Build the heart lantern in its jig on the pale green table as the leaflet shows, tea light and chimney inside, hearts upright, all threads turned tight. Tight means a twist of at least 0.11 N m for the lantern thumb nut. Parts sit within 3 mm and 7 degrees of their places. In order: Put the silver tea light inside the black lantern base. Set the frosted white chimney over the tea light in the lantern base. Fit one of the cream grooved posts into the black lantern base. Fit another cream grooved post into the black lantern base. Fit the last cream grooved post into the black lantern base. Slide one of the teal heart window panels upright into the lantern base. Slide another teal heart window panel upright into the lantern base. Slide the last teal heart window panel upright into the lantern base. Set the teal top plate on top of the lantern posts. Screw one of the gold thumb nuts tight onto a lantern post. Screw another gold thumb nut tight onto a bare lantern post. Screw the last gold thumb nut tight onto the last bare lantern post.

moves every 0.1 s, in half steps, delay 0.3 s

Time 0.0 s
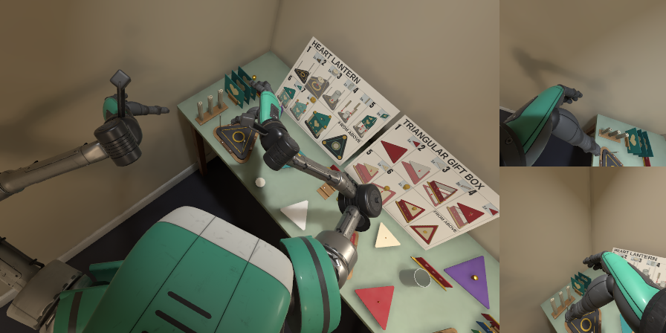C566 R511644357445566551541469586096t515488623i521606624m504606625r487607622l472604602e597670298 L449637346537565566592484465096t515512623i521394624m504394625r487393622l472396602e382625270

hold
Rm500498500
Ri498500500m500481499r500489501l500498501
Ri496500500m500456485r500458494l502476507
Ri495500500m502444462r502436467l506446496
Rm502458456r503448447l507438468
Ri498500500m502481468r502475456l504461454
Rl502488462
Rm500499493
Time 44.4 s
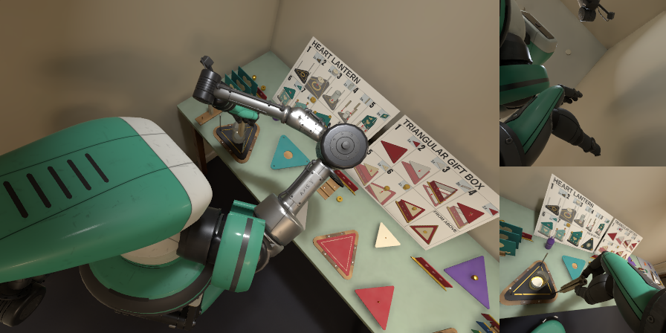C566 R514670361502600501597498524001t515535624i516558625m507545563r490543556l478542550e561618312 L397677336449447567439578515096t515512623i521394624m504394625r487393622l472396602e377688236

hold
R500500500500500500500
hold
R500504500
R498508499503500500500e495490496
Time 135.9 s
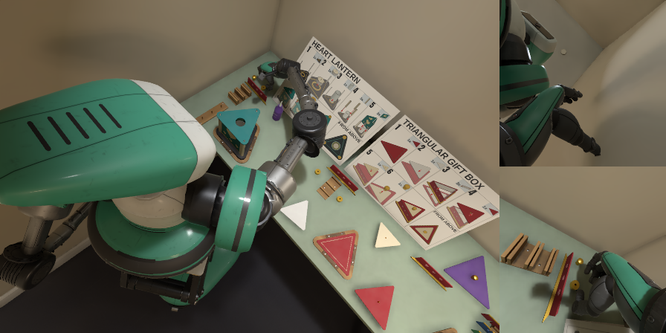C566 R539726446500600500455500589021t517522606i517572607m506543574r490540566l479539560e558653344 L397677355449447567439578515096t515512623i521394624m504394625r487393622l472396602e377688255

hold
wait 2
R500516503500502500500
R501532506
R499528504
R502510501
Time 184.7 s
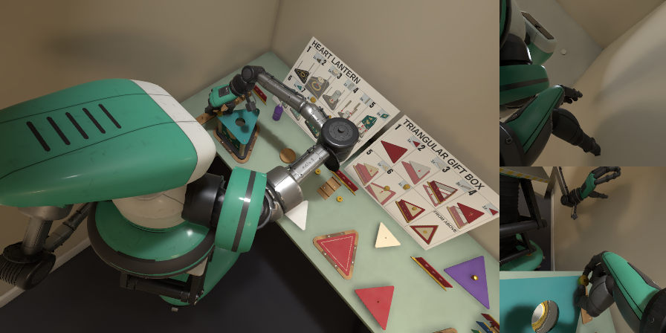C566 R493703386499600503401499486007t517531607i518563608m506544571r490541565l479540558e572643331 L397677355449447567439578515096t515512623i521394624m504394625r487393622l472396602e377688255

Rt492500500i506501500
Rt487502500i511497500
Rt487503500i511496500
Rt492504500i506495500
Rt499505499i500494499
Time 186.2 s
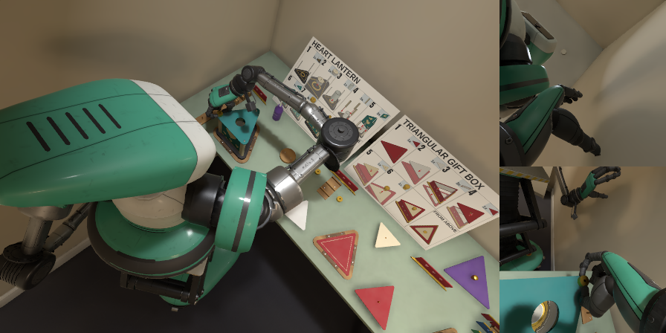C566 R493703386499600503401499486004t510534607i525561608m506544571r490541565l479540558e572643331 L397677355449447567439578515096t515512623i521394624m504394625r487393622l472396602e377688255

Rt505504498
Rt503498499i499501499
Rt503497499i499504499
Rt500497499
Rt494498500i504502500
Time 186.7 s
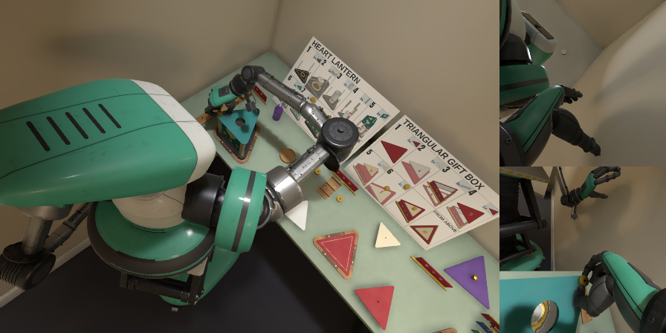C566 R493703387499600503401499486007t518531607i519563608m506544571r490541565l479540558e572643331 L397677355449447567439578515096t515512623i521394624m504394625r487393622l472396602e377688255

Rt489501500i510499500
Rt487503500i512496500
Rt490504500i508495500
Rt496505500i502494500
Rt502506499i497493498
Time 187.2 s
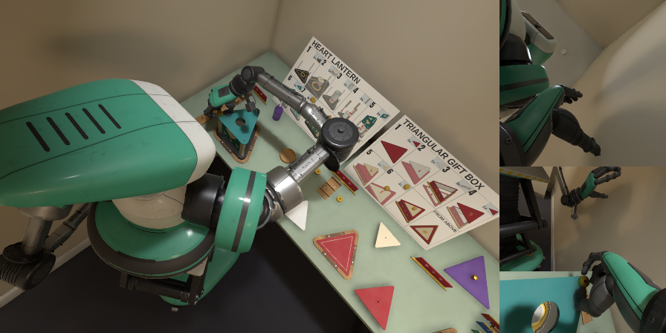C566 R493703386499600503401499486012t512528606i525566608m506544571r490541565l479540558e572643331 L397677355449447567439578515096t515512623i521394624m504394625r487393622l472396602e377688255

Rt505507499i496493498
Rt506505499
Ri497497499
Rt505503498i496497498
Rt506502498i495497498
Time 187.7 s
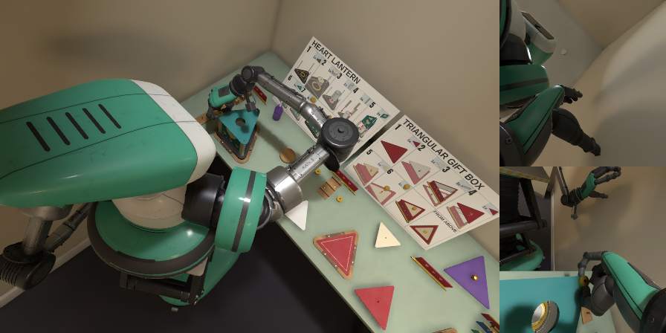C566 R493703386499600503401499486002t507535606i528558607m506544571r490541565l479540558e572643331 L397677355449447567439578515096t515512623i521394624m504394625r487393622l472396602e377688255

Rt507502498i495497498
Rt508502498i495497498
Rt508502498i495496498
Rt507503498
Rt506503498
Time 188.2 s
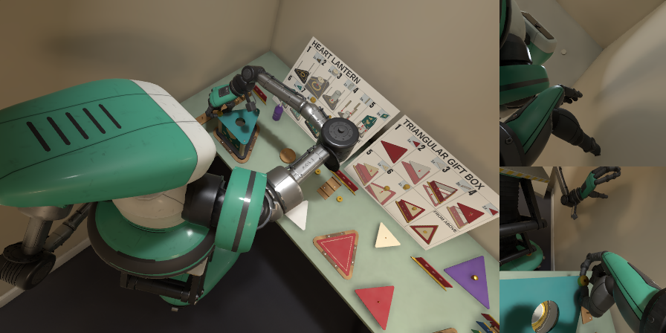C566 R493703386499600503401499486005t511533607i523562608m506544571r490541565l479540558e572643331 L397677355449447567439578515096t515512623i521394624m504394625r487393622l472396602e377688255

Rt503498499i498500499
Rt503497499i499503499
Rt501497499i499504499
Rt497498500i503503500
Rt491500500i508500500
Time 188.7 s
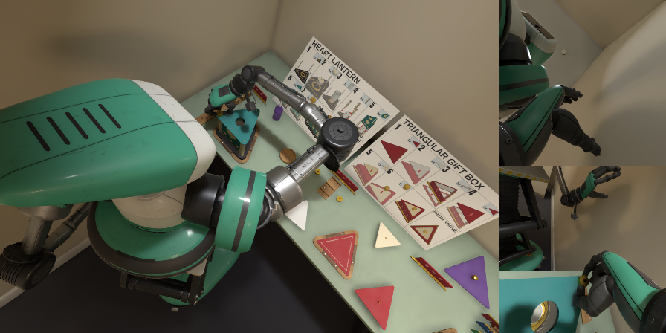C566 R493703387499600503401499486009t518530607i518563608m506544571r490541565l479540558e572643331 L397677355449447567439578515096t515512623i521394624m504394625r487393622l472396602e377688255

Rt487502500i512497500
Rt488503500i510496500
Rt494504500i505495500
Rt500506499i499493499
Rt505508499i496492498
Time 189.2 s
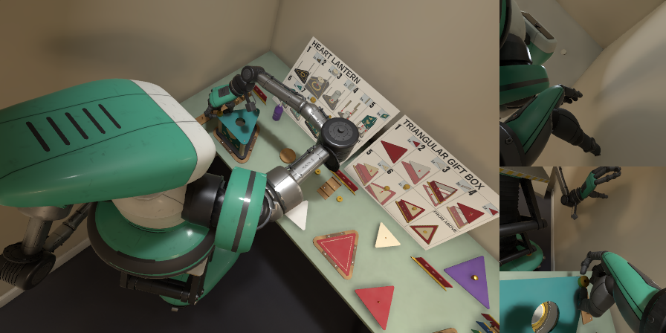C566 R493703386499600503401499486010t509529606i527565608m506544571r490541565l479540558e572643331 L397677355449447567439578515096t515512623i521394624m504394625r487393622l472396602e377688255

Rt506506499i496494498
hold
Rt505503499i496497499
Rt506503498
Rt507502498i495498498
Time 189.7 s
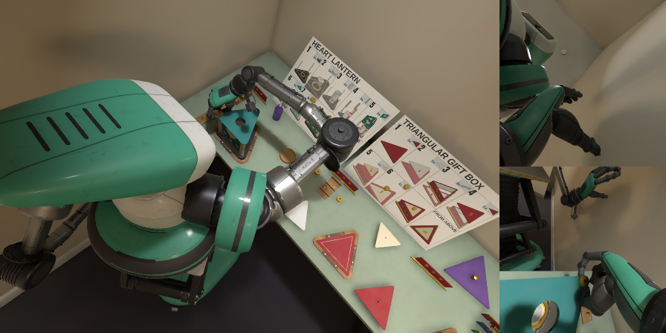C566 R493703386499600503401499486002t507534607i528558607m506544571r490541565l479540558e572643331 L397677355449447567439578515096t515512623i521394624m504394625r487393622l472396602e377688255

Rt508502498i495497498
Rt508502498i494497498
Rt507503498i494495498
Rt506503497
Rt503498499i498499499
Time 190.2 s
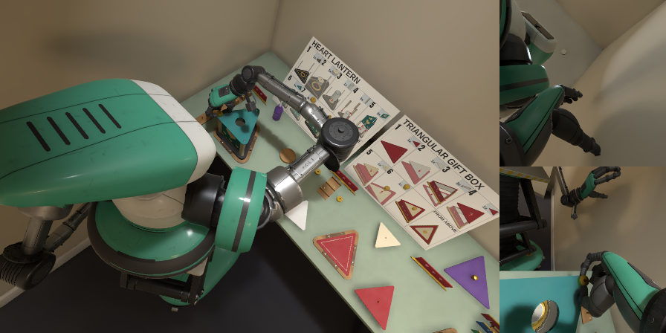C566 R493703387499600503401499486005t513533607i523562608m506544571r490541565l479540558e572643331 L397677355449447567439578515096t515512623i521394624m504394625r487393622l472396602e377688255

Rt502498499i500502499
Rt502497499i500504499
Rt499498499i501503499
Rt494499500i506501500
Rt488501500i510498500
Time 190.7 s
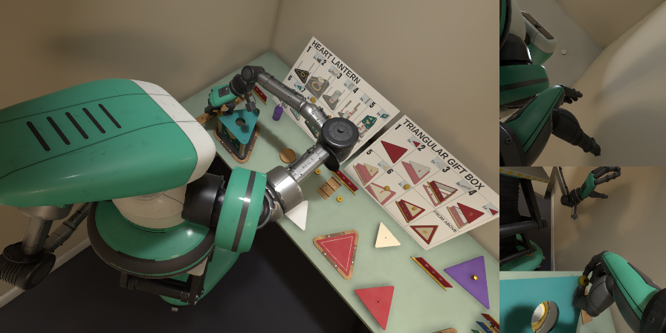C566 R493703386499600503401499486009t519530606i518564608m506544571r490541565l479540558e572643331 L397677355449447567439578515096t515512623i521394624m504394625r487393622l472396602e377688255

Rt487502500i512496500
Rt491504500i507495500
Rt498505500i502494499
Rt503507500i497493499
Rt505507499i496493498
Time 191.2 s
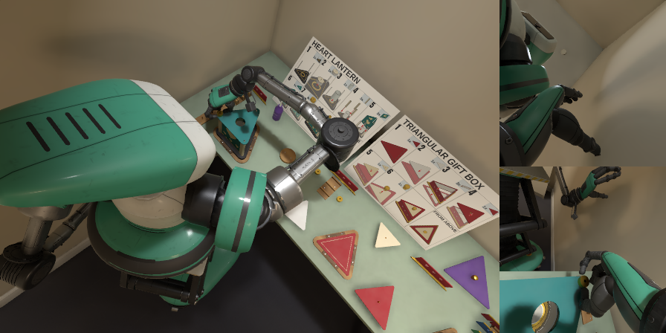C566 R493703386499600503401499486009t507530606i529564608m506544571r490541565l479540558e572643331 L397677355449447567439578515096t515512623i521394624m504394625r487393622l472396602e377688255

Rt505505499i496495499
Rt505503499i496497499
Rt506503498i496497498
Rt507503498i496497498
Rt507503498i495497498
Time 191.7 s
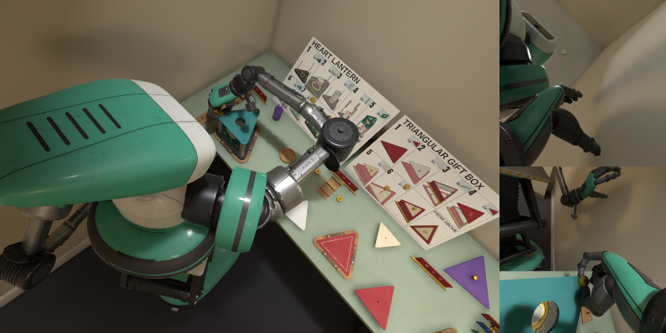C566 R493703386499600503401499486002t507534607i528559608m506544571r490541565l479540558e572643331 L397677355449447567439578515096t515512623i521394624m504394625r487393622l472396602e377688255

Rt508502498i494497498
Rt508503497i495496497
Rt507503497i496495497
hold
Rt503498499i499500499
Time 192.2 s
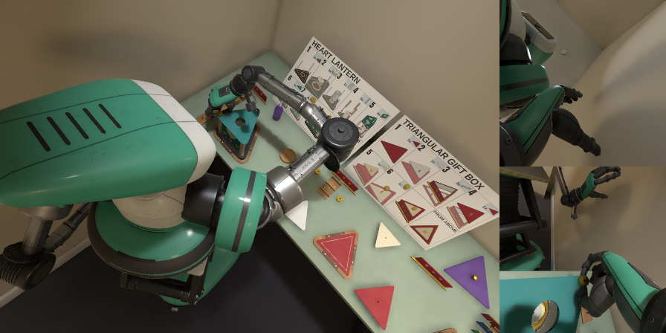C566 R493703386499600503401499486006t514533607i521563608m506544571r490541565l479540558e572643331 L397677355449447567439578515096t515512623i521394624m504394625r487393622l472396602e377688255

Rt502496500i500503500
Rt501496500i500504500
Rt496498500i504503500
Rt490500500i509500500
Rt486503500i512496500
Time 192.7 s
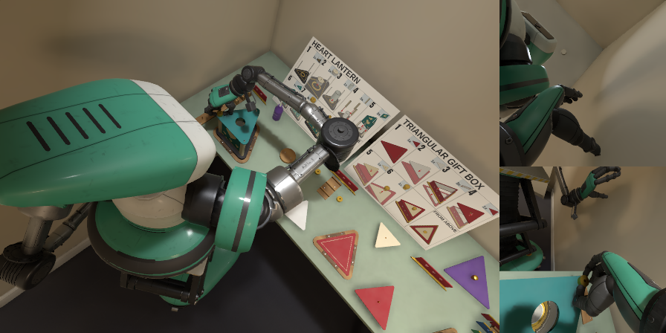C566 R493703386499600503401499486010t519529606i518565608m506544571r490541565l479540558e572643331 L397677355449447567439578515096t515512623i521394624m504394625r487393622l472396602e377688255

Rt489504500i509495500
Rt495505499i503494499
Rt501506499i498493498
Rt505507499i496492498
Rt505505500
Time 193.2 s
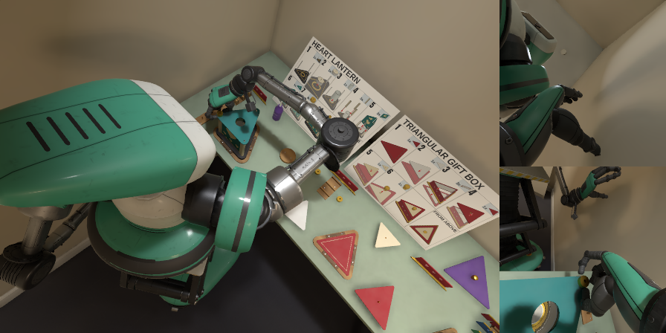C566 R493703386499600503401499486008t505531606i530563608m506544571r490541565l479540558e572643331 L397677355449447567439578515096t515512623i521394624m504394625r487393622l472396602e377688255

Rt505504499i497496499
Rt505503498i496497498
Rt506503498i495498498
Rt507502498i494498497
Rt508502498i494497498
Rt508502498i495496498
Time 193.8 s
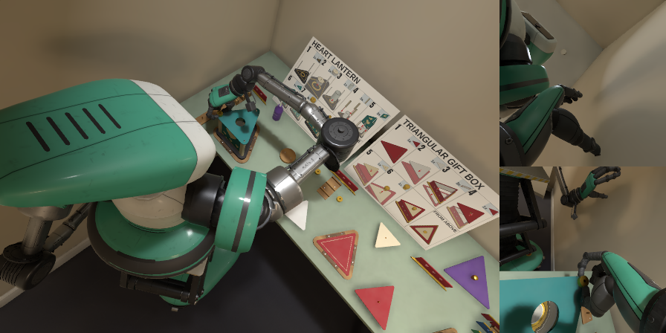C566 R493703386499600503401499486003t508534607i528559608m506544571r490541565l479540558e572643331 L397677355449447567439578515096t515512623i521394624m504394625r487393622l472396602e377688255

Rt507503498i496495498
Rt506503498
Rt503498499i498499499
Rt503497499i499502499
Rt502497499i499504499
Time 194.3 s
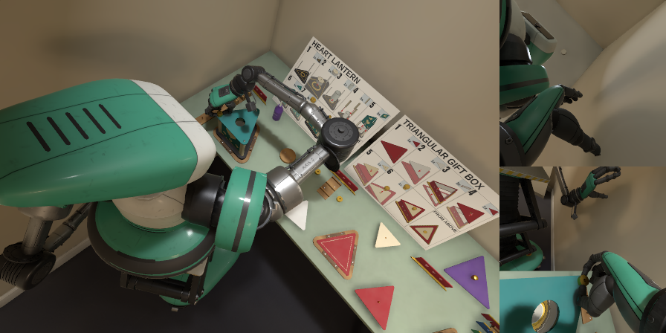C566 R493703386499600503401499486006t516532607i520563608m506544571r490541565l479540558e572643331 L397677355449447567439578515096t515512623i521394624m504394625r487393622l472396602e377688255

Rt498498500i502503500
Rt492500500i507501500
Rt487502500i511498500
Rt487503500i511496500
Rt493504500i506495500
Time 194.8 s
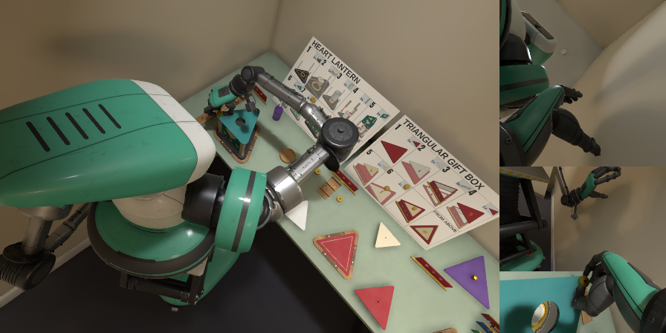C566 R493703386499600503401499486012t519528606i518566607m506544571r490541565l479540558e572643331 L397677355449447567439578515096t515512623i521394624m504394625r487393622l472396602e377688255

Rt499505500i500493499
Rt504507499i496492498
Rt505507499i496493498
Rt505504499i497496499
Rt505503499
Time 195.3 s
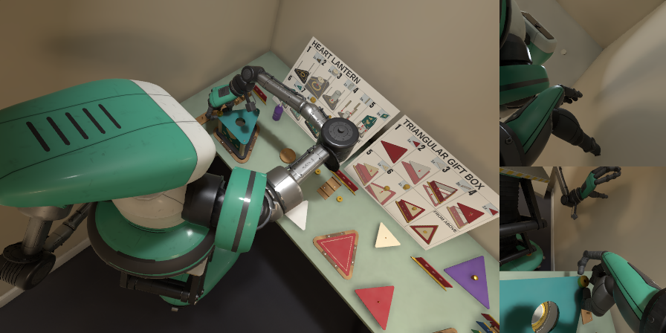C566 R493703386499600503401499486005t505532606i530561608m506544571r490541565l479540558e572643331 L397677355449447567439578515096t515512623i521394624m504394625r487393622l472396602e377688255

Rt506503498i496497498
Rt507502498i495498498
Rt508502498i494498498
Rt508502498i494497498
Rt508503498i495495498
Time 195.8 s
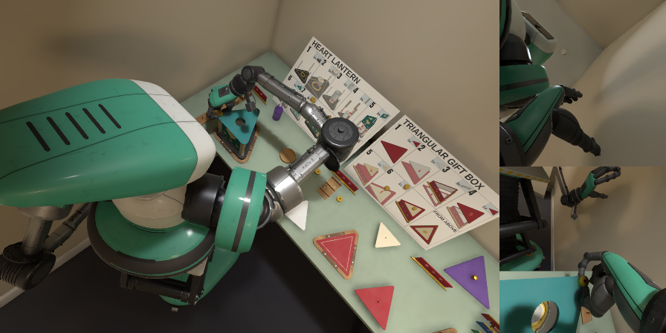C566 R493703386499600503401499486003t508534607i527559608m506544571r490541565l479540558e572643331 L397677355449447567439578515096t515512623i521394624m504394625r487393622l472396602e377688255

hold
Rt505504497i499494497
Rt502498499i499501499
Rt502496499i499504499
Rt500497499i500504499
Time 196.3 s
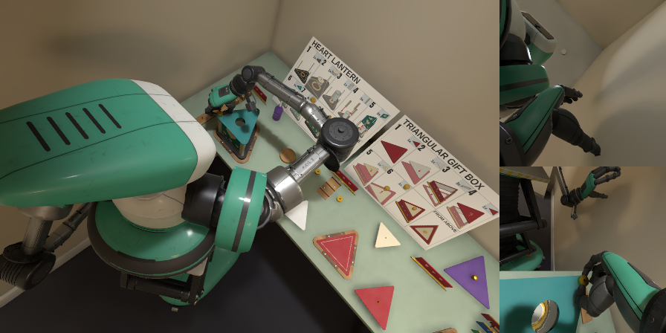C566 R493703387499600503401499486007t517532607i519563609m506544571r490541565l479540558e572643331 L397677355449447567439578515096t515512623i521394624m504394625r487393622l472396602e377688255

Rt495499500i505502500
Rt489501500i510499500
Rt487502500i512496500
Rt490503500i508495500
Rt496505500i502494500
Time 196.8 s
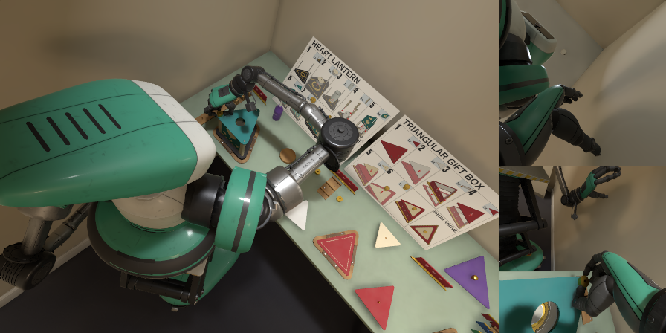C566 R493703386499600503401499486012t518528606i519567607m506544571r490541565l479540558e572643331 L397677355449447567439578515096t515512623i521394624m504394625r487393622l472396602e377688255

Rt502507500i497493499
Rt505508499i496493498
Rt506505499i497495498
Ri497496498
Rt505503498i496497498
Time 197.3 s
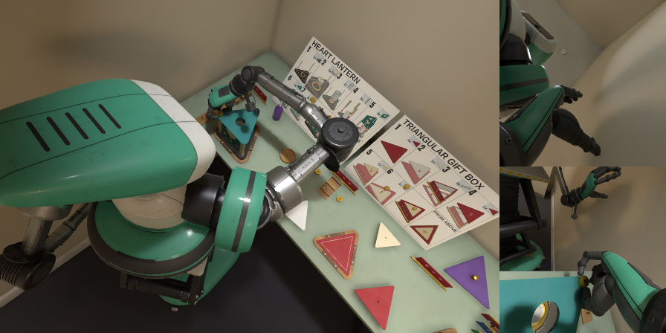C566 R493703386499600503401499486004t506533606i529560607m506544571r490541565l479540558e572643331 L397677355449447567439578515096t515512623i521394624m504394625r487393622l472396602e377688255

Rt506502498i495497498
Rt507502498i494497498
Rt508502498
Rt508503498i495496498
Rt507503497i496495497
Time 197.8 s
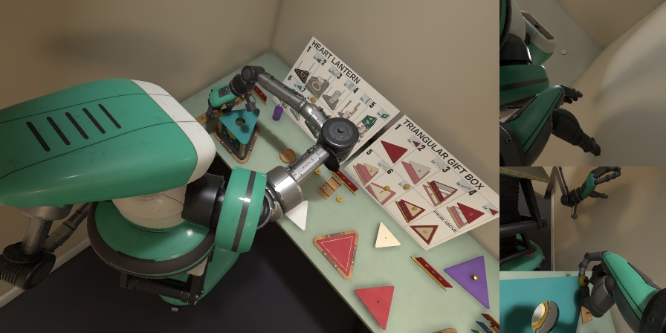C566 R493703386499600503401499486003t509534607i526560608m506544571r490541565l479540558e572643331 L397677355449447567439578515096t515512623i521394624m504394625r487393622l472396602e377688255

Rt506504497
Rt503498499i498500499
Rt502497499i499503499
Rt501497500i499504500
Rt497498500i503503500
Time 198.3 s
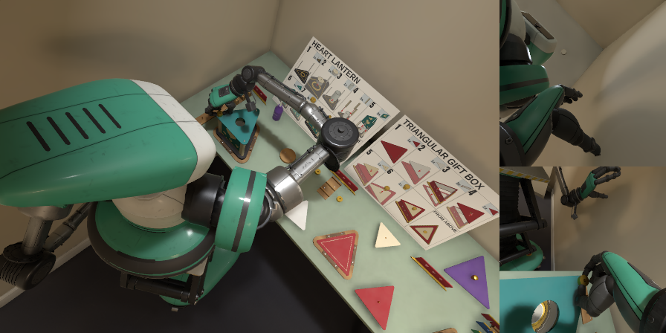C566 R493703387499600503401499486007t517532607i518563608m506544571r490541565l479540558e572643331 L397677355449447567439578515096t515512623i521394624m504394625r487393622l472396602e377688255

Rt492500500i508500500
Rt487502500i512497500
Rt488503500i510495500
Rt494504500i505495500
Rt500506500i499493499
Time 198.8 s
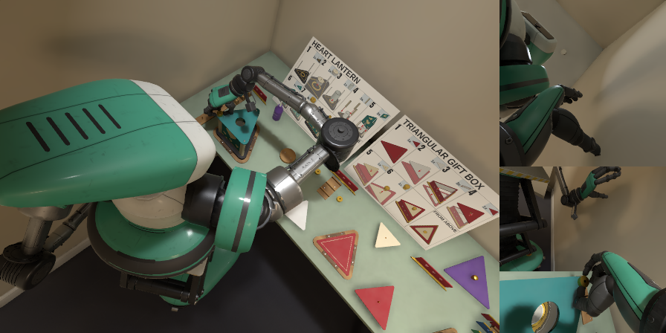C566 R493703386499600503401499486012t516528606i521567608m506544571r490541565l479540558e572643331 L397677355449447567439578515096t515512623i521394624m504394625r487393622l472396602e377688255

Rt504508499i496492498
Rt505506499i496494498
hold
Rt505503498i496497498
Rt506503498i496497498
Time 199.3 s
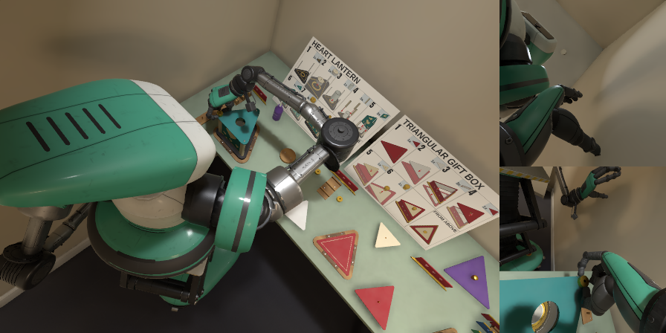C566 R493703386499600503401499486002t506534607i529559607m506544571r490541565l479540558e572643331 L397677355449447567439578515096t515512623i521394624m504394625r487393622l472396602e377688255

Rt507502498i495498498
Rt508502498i495497498
Rt508502498i494497498
Rt508503497i495495497
Rt507503497
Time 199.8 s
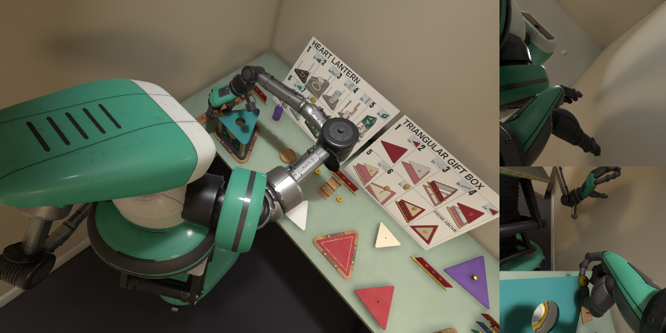C566 R493703386499600503401499486004t510534607i525561608m506544571r490541565l479540558e572643331 L397677355449447567439578515096t515512623i521394624m504394625r487393622l472396602e377688255

Rt503498499i498499499
Rt502497499i499502499
Rt501497499i499504499
Rt499498500i501503500
Rt494499500i506501500
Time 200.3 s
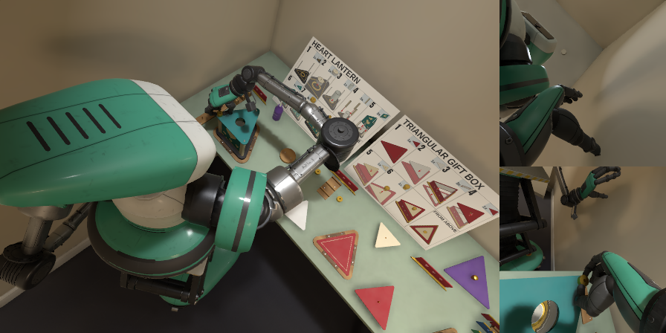C566 R493703387499600503401499486008t518531607i518563608m506544571r490541565l479540558e572643331 L397677355449447567439578515096t515512623i521394624m504394625r487393622l472396602e377688255

Rt489501500i511498500
Rt487503500i512496500
Rt491504500i507495500
Rt497505500i501494499
Rt503507499i497493498
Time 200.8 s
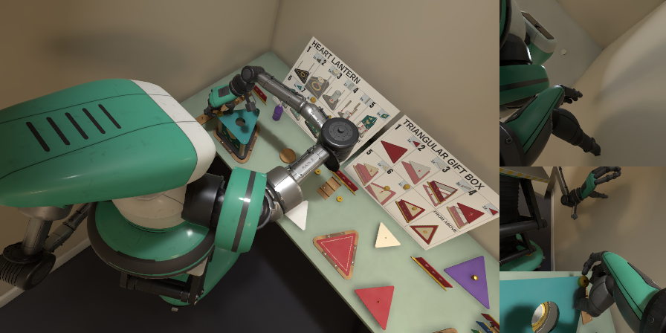C566 R493703386499600503401499486012t513528606i523566608m506544571r490541565l479540558e572643331 L397677355449447567439578515096t515512623i521394624m504394625r487393622l472396602e377688255

Rt505507499i496493498
Rt505505499
Rt505503499i496496499
Rt506503498i496497498
Rt507503498i495497498
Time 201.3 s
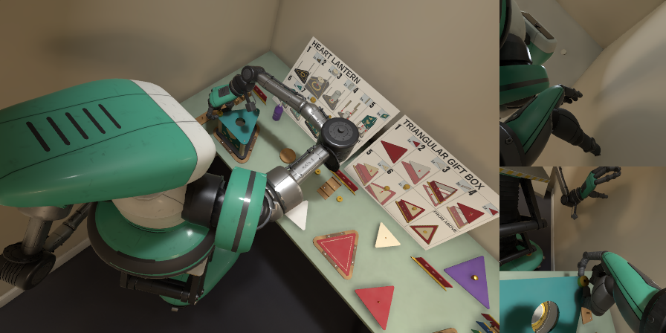C566 R493703386499600503401499486002t507534606i529559607m506544571r490541565l479540558e572643331 L397677355449447567439578515096t515512623i521394624m504394625r487393622l472396602e377688255

Rt507503498i494497498
Rt508503498i494496498
Rt508503497i495495497
Ri497494497
Rt505504497
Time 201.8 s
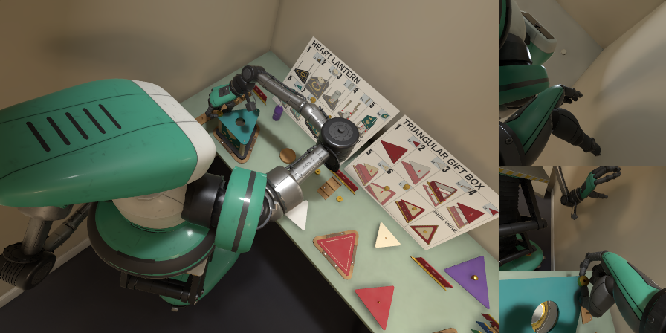C566 R493703386499600503401499486005t511533607i525562608m506544571r490541565l479540558e572643331 L397677355449447567439578515096t515512623i521394624m504394625r487393622l472396602e377688255

Rt503498499i499500499
Rt503497499i499504499
Rt501497500
Rt496498500i503503500
Rt490500500i509499500
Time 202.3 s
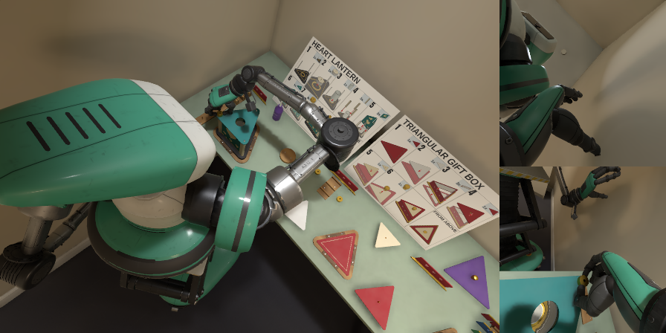C566 R493703387499600503401499486008t518531607i518563608m506544571r490541565l479540558e572643331 L397677355449447567439578515096t515512623i521394624m504394625r487393622l472396602e377688255

Rt486502500i512496500
Rt489504500i509495500
Rt495505500i503495500
Rt501507499i498493499
Rt505508498i496492498
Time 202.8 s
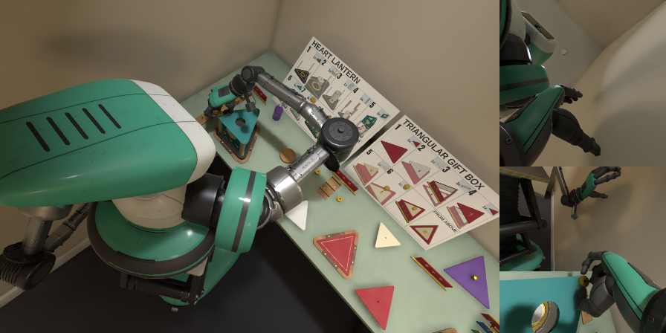C566 R493703386499600503401499486011t510528606i526566607m506544571r490541565l479540558e572643331 L397677355449447567439578515096t515512623i521394624m504394625r487393622l472396602e377688255

Rt505505499
Rt505504499i497496499
Rt505503498i496497498
Rt506503498i495497498
Rt507503498i494497498
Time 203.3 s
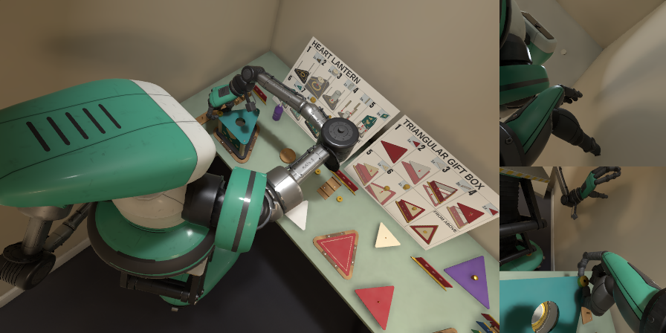C566 R493703386499600503401499486002t507534606i529559607m506544571r490541565l479540558e572643331 L397677355449447567439578515096t515512623i521394624m504394625r487393622l472396602e377688255

Rt508502498i494497498
Rt508503497i494496497
Rt508503497
Ri498494497
Rt503503498
